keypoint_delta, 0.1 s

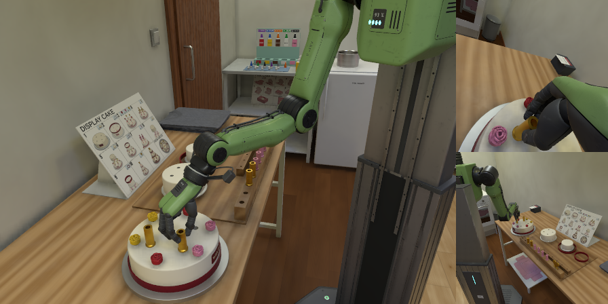R -129 541 657, 0 100 0, -84 0 -54, 14, tips 15 31 124, 24 60 125, 7 61 125, -10 43 56. Base. Camera 676, -1 44 90, 100 3 0

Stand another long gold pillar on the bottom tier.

R500503500488501491511501507t501511497i499494498m500495498r500500500 B500500500
